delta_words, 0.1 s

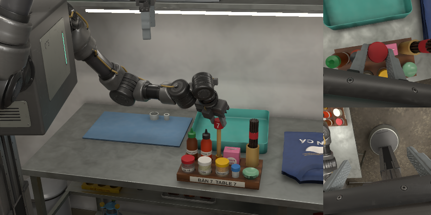R -50 347 1243, 0 100 0, -8 0 -100, 110. L 172 809 1587, 30 87 40, 81 0 -59, 35. Base. Camera 1004, -2 42 91, 100 5 0

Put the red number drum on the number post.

L down 7 tipaway 0 close 10 B500500500
